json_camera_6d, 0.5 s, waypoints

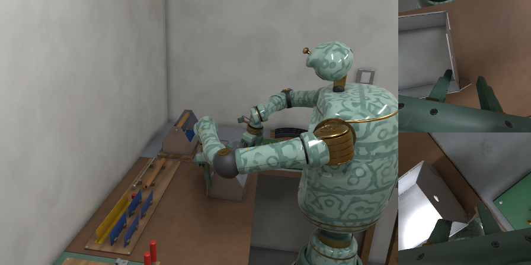R 218 96 1684, -16 84 53, 60 -34 72, 46. L 54 186 1452, 14 97 20, -60 24 -76, 45. Base. Camera 786, 1 -93 -37
{"right": {"position": [0.218, 0.096, 1.684], "rotation": [-0.781, -0.432, 0.451, 0.604, -0.340, 0.721], "gripper": 0.046}, "left": {"position": [0.054, 0.186, 1.452], "rotation": [0.786, 0.016, -0.618, -0.603, 0.244, -0.760], "gripper": 0.045}, "base": [0.000, 0.000, 0.000]}

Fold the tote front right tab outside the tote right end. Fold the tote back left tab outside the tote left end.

{"right": {"position": [0.231, 0.133, 1.692], "rotation": [-0.575, -0.688, 0.443, 0.754, -0.233, 0.615], "gripper": 0.049}, "left": {"position": [0.041, 0.219, 1.471], "rotation": [0.580, -0.179, -0.795, -0.760, 0.231, -0.607], "gripper": 0.048}, "base": [0.000, 0.000, 0.000]}
